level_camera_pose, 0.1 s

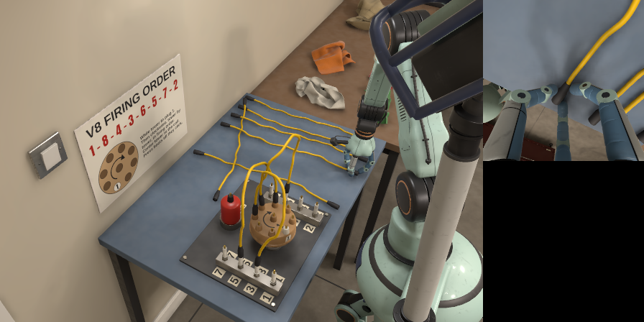R 394 1070 1093, -4 100 -5, 52 7 85, 25, tips 0 -19 147, 18 9 146, -20 10 145. Base. Camera 1904, 1 69 73, 100 -1 0
R599767523496600495552507585025t500500500i500500500m500500500 B500500500

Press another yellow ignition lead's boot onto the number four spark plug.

R598770523495600493552508585022t500501499i498500501m500501501
